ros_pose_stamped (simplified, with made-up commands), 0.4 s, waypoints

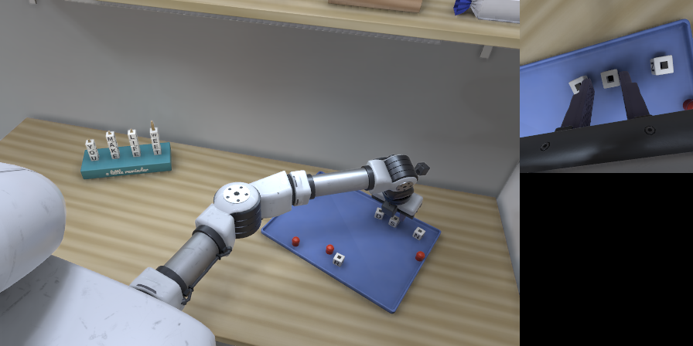R 906 -367 52, 38 -13 -92, -32 -95 0, 32. Base. Camera 91 -289 867, 69 26 -68, 36 -93 2
pose: {position: {x: 0.9061, y: -0.3669, z: 0.0525}, orientation: {x: 0.966, y: -0.161, z: 0.201, w: 0.033}}
gripper: {position: 0.0323}
base: {forward: 0.0000, left: 0.0000, turn_left: 0.000}

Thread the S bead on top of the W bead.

pose: {position: {x: 0.9065, y: -0.3716, z: 0.0516}, orientation: {x: 0.965, y: -0.161, z: 0.203, w: 0.034}}
base: {forward: -0.0001, left: -0.0003, turn_left: 0.000}
